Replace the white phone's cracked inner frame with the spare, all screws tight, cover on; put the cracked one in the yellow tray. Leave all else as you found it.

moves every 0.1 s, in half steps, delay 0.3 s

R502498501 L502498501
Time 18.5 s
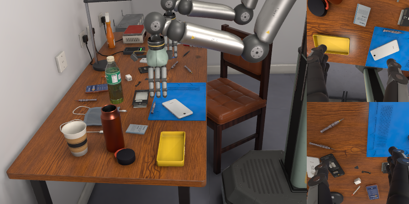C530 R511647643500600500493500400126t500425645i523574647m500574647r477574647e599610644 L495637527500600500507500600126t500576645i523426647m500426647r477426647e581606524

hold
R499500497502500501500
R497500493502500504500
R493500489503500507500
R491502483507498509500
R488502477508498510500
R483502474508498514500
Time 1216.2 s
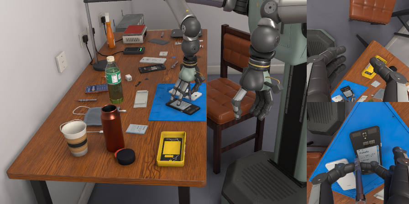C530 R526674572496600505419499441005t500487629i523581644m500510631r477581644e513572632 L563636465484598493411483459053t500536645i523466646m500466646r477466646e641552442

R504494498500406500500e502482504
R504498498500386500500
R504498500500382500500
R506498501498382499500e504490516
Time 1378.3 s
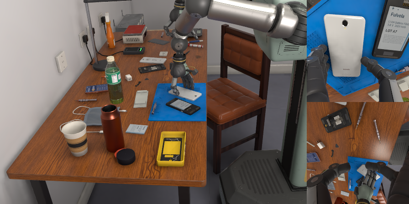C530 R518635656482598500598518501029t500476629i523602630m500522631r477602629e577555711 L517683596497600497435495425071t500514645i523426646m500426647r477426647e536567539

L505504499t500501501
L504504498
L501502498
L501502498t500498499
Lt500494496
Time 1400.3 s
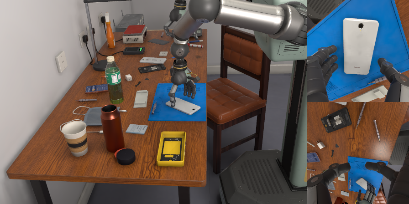C530 R518635656482598500598518501029t500476629i523602630m500522631r477602629e577555711 L517679571500600500431500428093t500556645i523445647m500445646r477445646e537564513

hold
hold
hold
L501504498504500498500
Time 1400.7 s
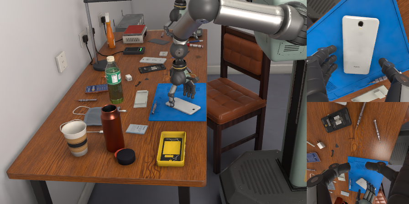C530 R518635656482598500598518501029t500476629i523602630m500522631r477602629e577555711 L517679572500600500431500428094t500556645i523445647m500445647r477445647e537564513

L500510500505500496500
L500514500504500498500
L503514499
L503514499
L503512499
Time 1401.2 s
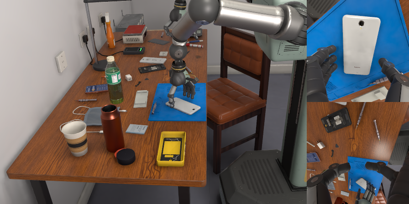C530 R518635656482598500598518501029t500476629i523602630m500522631r477602629e577555711 L516681572502600502431503428094t500556645i523445647m500445647r477445647e536566512

L501508498
L501502498
hold
hold
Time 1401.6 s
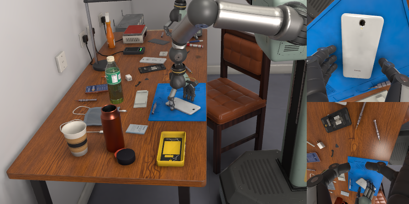C530 R518635656482598500598518501029t500476629i523602630m500522631r477602629e577555711 L517684572502600502431503428094t500556645i523445647m500445647r477445647e536568513

Lt500498500i500501500m500502500r500502500
Lt500494500i500504500m500505500r500505500
Lt500491500i500508500m500508500r500509500
Lt500489500i500510500m500510500r500511500
Lt500491500i500504500m500505500r500505500
Li500504500m500505500r500505500
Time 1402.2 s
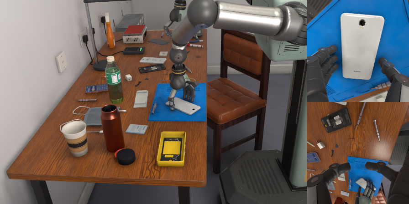C530 R518635656482598500598518501029t500476629i523602630m500522631r477602629e577555711 L517684572502600502431503428086t500553645i523449647m500449647r477450646e536568513

Lt500505500i500501500m500501500r500501500
Lt500502500i500502500m500502500r500502500
hold
Lt500496500i500504500m500504500r500504500
Li500504500m500504500r500504500
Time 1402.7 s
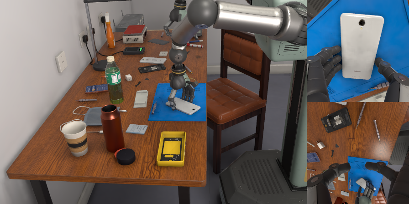C530 R518635656482598500598518501029t500476629i523602630m500522631r477602629e577555711 L517684572502600503431503428073t500548645i523457647m500457647r477458647e536568513

Lt500496500i500504500m500504500r500505500
Lt500496500m500504500
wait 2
L491500488500516500500
L480500479500534500500
L476498474500540500500e502500489
L478498475499538502500e500508488
L489500484499522502500e500506493
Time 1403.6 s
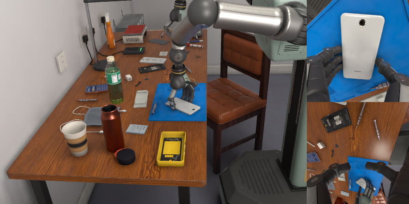C530 R518635656482598500598518501029t500476629i523602630m500522631r477602629e577555711 L515684571502600503425503434072t500548645i523458647m500458647r477458647e536568512

L497500493500508500500e499502502
L501498498
hold
Lt500497500m500502500r500503500
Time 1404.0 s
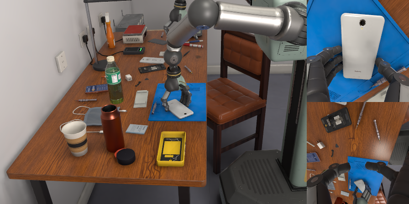C530 R518635656482598500598518501029t500476629i523602630m500522631r477602629e577555711 L511684567502600502413503451072t500548645i523458647m500458647r477458647e536568510

Lt500499500i500501500m500501500r500501500
Lt500501500i500499500m500499500r500499500
hold
Lt500501500i500499500m500499500r500499500
Lt500501500i500498500m500498500r500498500
Lt500504500i500496500m500496500r500496500
Lt500506500i500493500m500492500r500492500
Lt500504500
Lt500501500
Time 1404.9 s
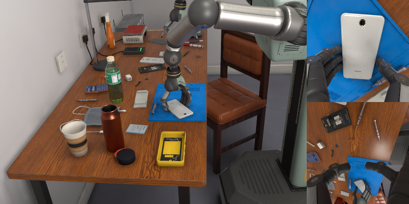C530 R518635656482598500598518501029t500476629i523602630m500522631r477602629e577555711 L511684567502600502413503452077t500550645i523455647m500456647r477456647e536568511

Lt500499500
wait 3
L501486498
L502468497
L504444498
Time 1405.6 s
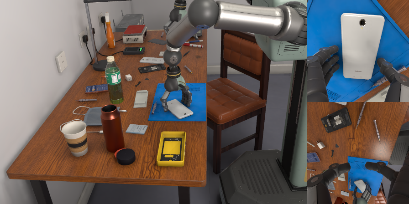C530 R518635656482598500598518501029t500476629i523602630m500522631r477602629e577555711 L511684567502600502413503452086t500553645i523450647m500449647r477449647e536568511

L504432498
L503452499
hold
L501498498
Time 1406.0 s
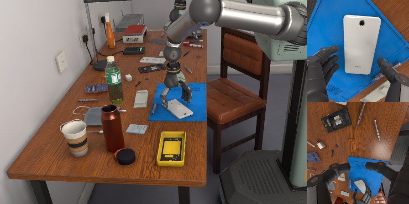C530 R518635656482598500598518501029t500476629i523602630m500522631r477602629e577555711 L511676567502600502413503452086t500553645i523450647m500449647r477449647e538562508

hold
L502492492
L507456465498508503500
L512416437496516507500e543434451
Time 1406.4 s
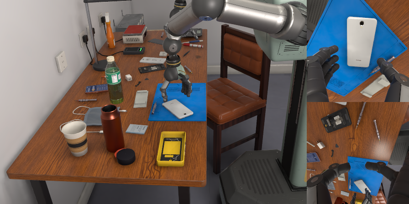C530 R518635656482598500598518501029t500476629i523602630m500522631r477602629e577555711 L511672567502600502413503452086t500553645i523450647m500449647r477449647e539561508

L515396423498520508500
L517396420496520507500
L518408411495522509500
L518420404495526509500e577456425
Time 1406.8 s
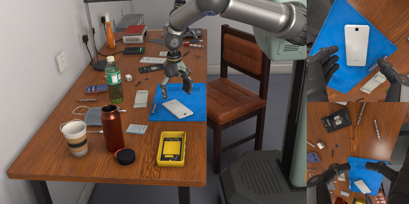C530 R518635656482598500598518501029t500476629i523602630m500522631r477602629e577555711 L513657556498600500408499460086t500553645i523450647m500449647r477449647e547549498

L517422396497528510500e586464421
L521430398497526510500e586480421
L519462409497522510500e562518423
L516494419498520508500e547538428
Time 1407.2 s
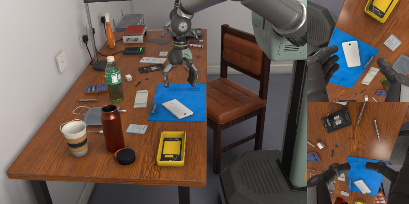C530 R518635656482598500598518501029t500476629i523602630m500522631r477602629e577555711 L516640538492600499403492476086t500553645i523450647m500449647r477449647e565539480

L514510422496520507500e544540438
L512510428496518507500e545534448
L509506457
L505500487499502502500
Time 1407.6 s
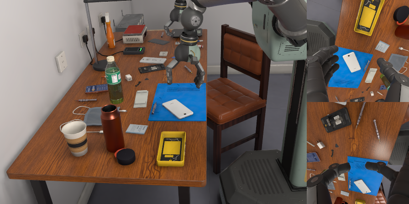C530 R518635656482598500598518501029t500476629i523602630m500522631r477602629e577555711 L519634519485599500401485493086t500553645i523450647m500449647r477449647e578545463

hold
hold
hold
hold
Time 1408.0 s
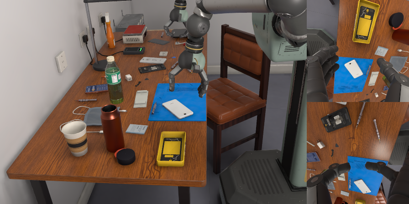C530 R518635656482598500598518501029t500476629i523602630m500522631r477602629e577555711 L520635511482598500402482499086t500553645i523450647m500449647r477449647e582548459

hold
hold
hold
hold
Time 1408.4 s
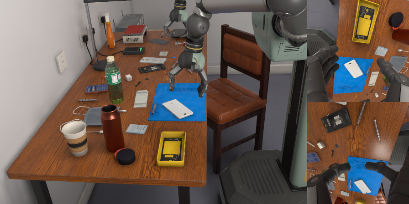C530 R518635656482598500598518501029t500476629i523602630m500522631r477602629e577555711 L520635511482598500402482499086t500553645i523450647m500449647r477449647e582548459

hold
hold
hold
hold
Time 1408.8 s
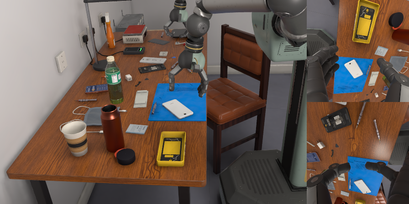C530 R518635656482598500598518501029t500476629i523602630m500522631r477602629e577555711 L520635512482598500402482499086t500553645i523450647m500449647r477449647e582548459

hold
hold
hold
hold
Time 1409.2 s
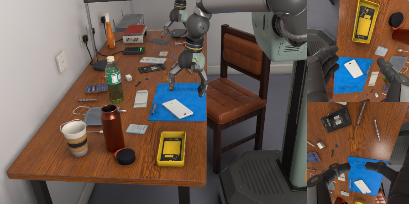C530 R518635656482598500598518501029t500476629i523602630m500522631r477602629e577555711 L520635512482598500402482499086t500553645i523450647m500449647r477449647e582548459

done
